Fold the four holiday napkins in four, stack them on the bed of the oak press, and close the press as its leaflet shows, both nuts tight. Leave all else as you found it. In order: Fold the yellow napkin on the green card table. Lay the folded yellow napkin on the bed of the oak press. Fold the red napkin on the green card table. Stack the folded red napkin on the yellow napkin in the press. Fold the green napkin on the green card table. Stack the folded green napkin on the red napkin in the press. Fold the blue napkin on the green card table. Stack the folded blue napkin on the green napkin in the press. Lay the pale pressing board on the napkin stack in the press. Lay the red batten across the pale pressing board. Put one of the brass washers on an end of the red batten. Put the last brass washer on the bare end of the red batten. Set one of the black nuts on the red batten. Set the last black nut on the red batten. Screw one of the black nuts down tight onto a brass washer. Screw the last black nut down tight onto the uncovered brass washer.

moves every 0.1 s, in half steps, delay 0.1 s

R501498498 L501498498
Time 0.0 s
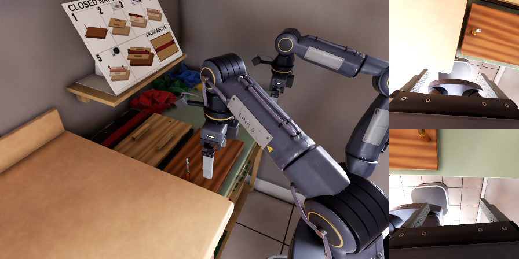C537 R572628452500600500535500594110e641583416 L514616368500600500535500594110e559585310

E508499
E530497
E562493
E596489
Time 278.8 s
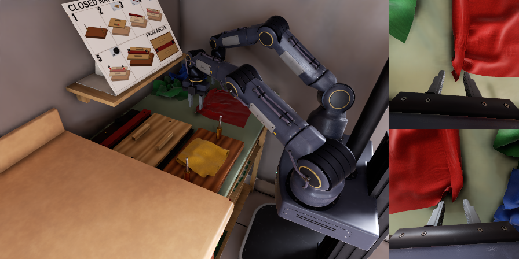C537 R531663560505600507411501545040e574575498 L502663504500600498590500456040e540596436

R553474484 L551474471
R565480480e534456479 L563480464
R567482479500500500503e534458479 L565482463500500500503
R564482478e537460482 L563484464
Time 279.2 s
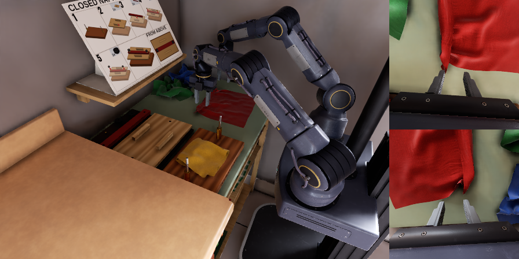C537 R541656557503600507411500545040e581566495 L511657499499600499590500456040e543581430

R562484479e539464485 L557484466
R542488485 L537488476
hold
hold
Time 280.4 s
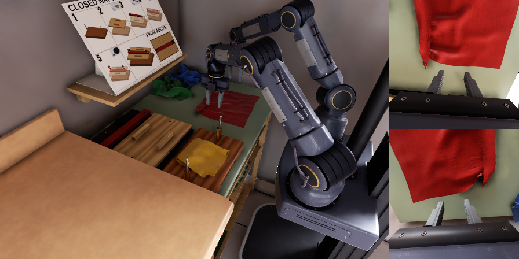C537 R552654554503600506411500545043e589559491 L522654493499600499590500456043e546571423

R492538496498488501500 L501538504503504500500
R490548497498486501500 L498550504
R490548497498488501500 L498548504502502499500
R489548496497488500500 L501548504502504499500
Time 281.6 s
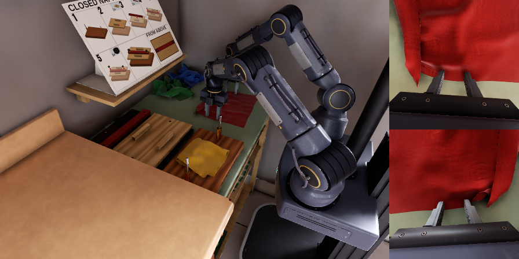C537 R549672553502600505405500531043e583566498 L522672496500600500588500453043e543579428

hold
R500500497500500500494 L500502497500500500494
hold
hold
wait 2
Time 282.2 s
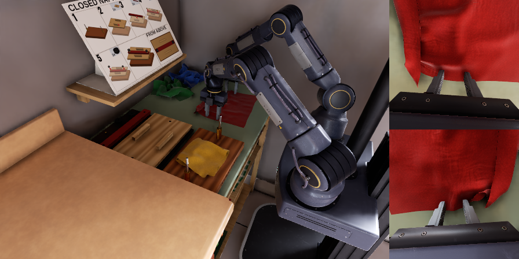C537 R549672553502600505405500531037e583566498 L522672496500600500588500453040e543579428

hold
R503500498500500500493 L500502497500500500493
hold
hold
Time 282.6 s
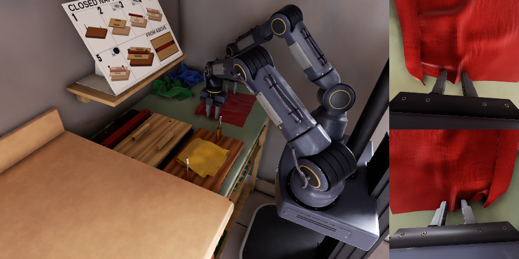C537 R549672553501600505405500531030e583566498 L522672496500600500588500453030e543579428

hold
R502500499500500497494 L500502497500500500494
Re488506494
hold
hold
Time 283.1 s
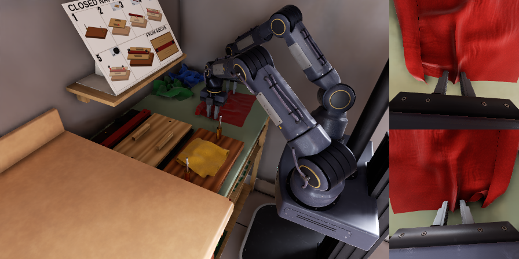C537 R549672553502600504405501531024e582566498 L521672496500600500588500453025e543579428

hold
R500500497500500500494 L500502497500500500493
hold
hold
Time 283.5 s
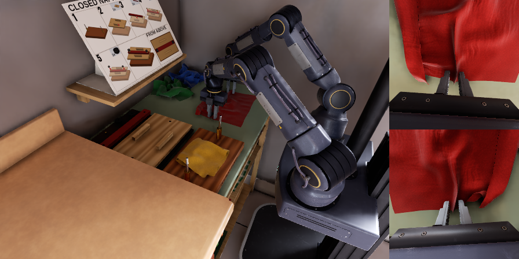C537 R549672553502600505405501531018e582567497 L521672496500600500588500453018e543579428

hold
R503500498500500500493 L503502498500500500494
hold
hold
hold
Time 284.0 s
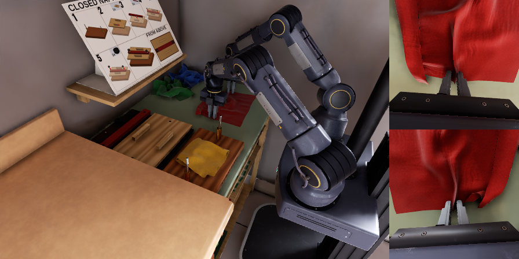C537 R549672553502600504405500531011e582566498 L522672496500600500588500453012e543579428

R500500497500500500497 L500502497500500500496
R500500497500500500504
hold
hold
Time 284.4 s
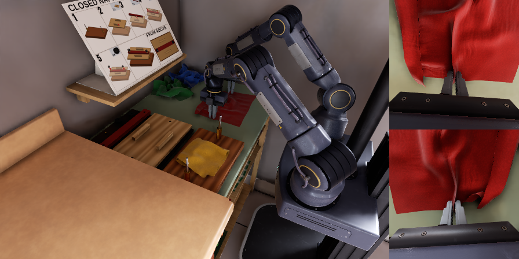C537 R549672553502600504405500531005e582566498 L522672496500600500588500453006e543579428

R503500498502500499495 L500502497500500500495
hold
hold
hold
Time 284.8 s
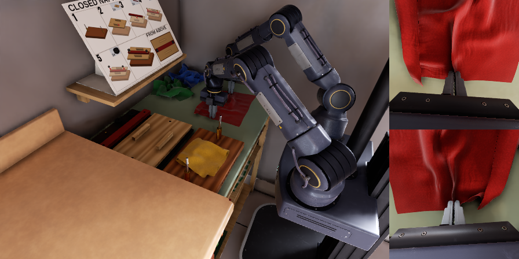C537 R549672553502600505405500531002e582566497 L522672495500600500588500453002e543579428

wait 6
R502486496500506500500 L495486496500498500500
R502472496500512500500 L492472496
R502462496502514499500 L489462496500496500500
R500458497503512500500 L491460495500496500500
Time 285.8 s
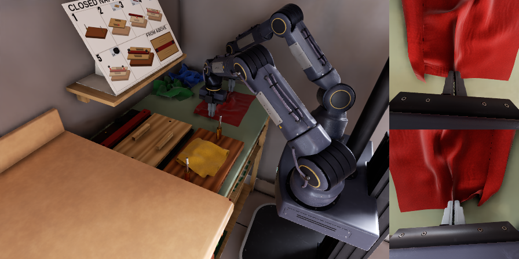C537 R549668553502600505407501536002e583565496 L520668495500600500589500454002e543578427

R496448501501508502500 L488448497501498502500
R489436506501506504500 L484434502502498503500
R487428510502506503500e513486487 L484430502502500503500
R487428510502504503500e510488487 L483428501502500503500
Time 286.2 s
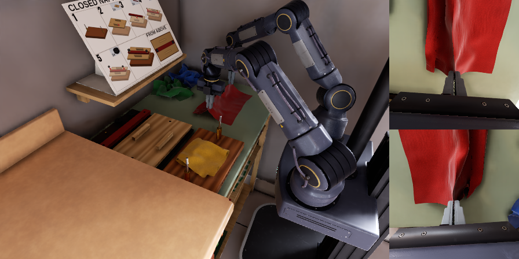C537 R547657554501600506409498541002e586561494 L517657496498600501590502456002e544574425

R486428508502504506500 L483430501501500504500
R486430508502504506500 L484430502502500506500
R485440507504502505500 L485440504502500506500
R482448506504500505500 L484448505504500505500
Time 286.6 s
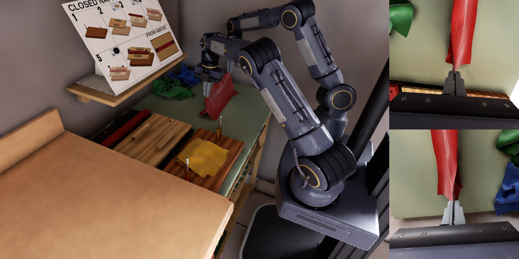C537 R544642556498600508410495544002e590558492 L513642496495600502589506456002e546571423

R482454506502500506500 L482456506504500505500
R483456508502500506500 L482456506502500506500
R483456508504500505500 L485456507502500506500
R485460507504500505500 L486460505502500506500
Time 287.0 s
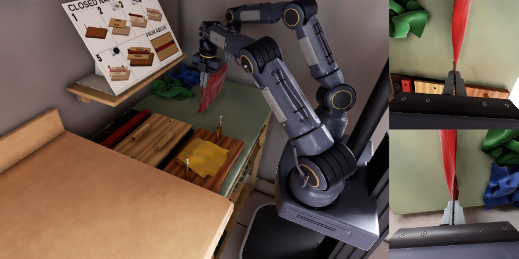C537 R541633558494599509410490543002e591557492 L510632498491600504589510456002e547571424

R491474502 L491474502
R497488500
L500498497
hold
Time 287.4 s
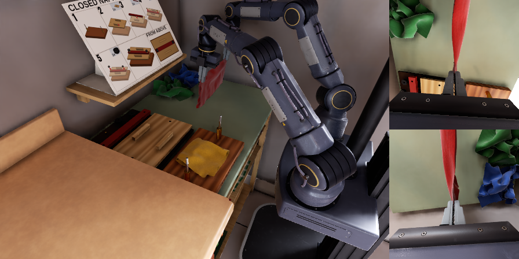C537 R539628559492599511411488543002e592557492 L508628499489599505589512456002e547572425

hold
hold
hold
L502500496
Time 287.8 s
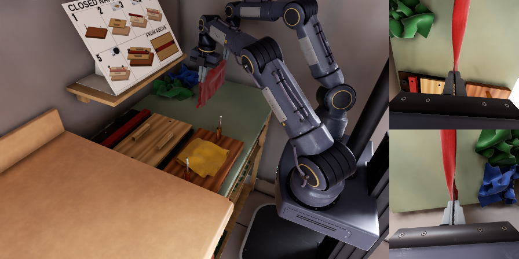C537 R539628559492599511411488543002e592557492 L508628499489599505589512456002e547572425

hold
hold
hold
hold
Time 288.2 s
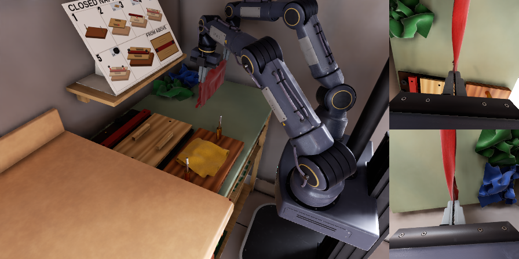C537 R539628559492599511411488543002e592557492 L508628499489599505589512456002e547571425

hold
hold
hold
hold
